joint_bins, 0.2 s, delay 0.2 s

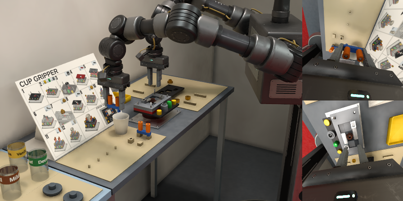R joints 116 3 -113 90 -69 26 114, 528 -42 141, 0 0 -100, 88 -47 0, 29. L joints 115 9 -133 59 -68 40 21, 661 219 150, 0 0 -100, 88 -47 0, 55. Torso joints 665. Base. Camera 455 1579 728, 5 -92 -38, -100 -5 0

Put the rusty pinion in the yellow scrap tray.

124 126 127 127 129 124 129 68 128 129 129 129 128 127 128 113 128 128 128 128
